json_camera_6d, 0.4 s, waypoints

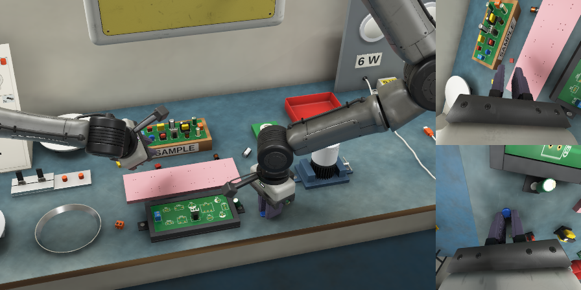R 116 140 1196, 0 77 64, -54 -54 65, 14. L -164 9 1215, 32 14 94, 41 87 -27, 17. Base. Camera 1703, 0 -77 -64
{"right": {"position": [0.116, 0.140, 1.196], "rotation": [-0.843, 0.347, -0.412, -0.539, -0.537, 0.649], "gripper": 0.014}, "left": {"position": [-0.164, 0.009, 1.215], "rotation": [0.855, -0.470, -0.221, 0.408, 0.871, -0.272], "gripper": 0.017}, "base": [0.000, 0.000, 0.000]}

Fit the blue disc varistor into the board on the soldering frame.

{"right": {"position": [0.116, 0.132, 1.189], "rotation": [-0.842, 0.347, -0.412, -0.539, -0.537, 0.649], "gripper": 0.000}, "left": {"position": [-0.159, 0.011, 1.210], "rotation": [0.876, -0.423, -0.233, 0.364, 0.895, -0.258], "gripper": 0.017}, "base": [0.000, 0.000, 0.000]}
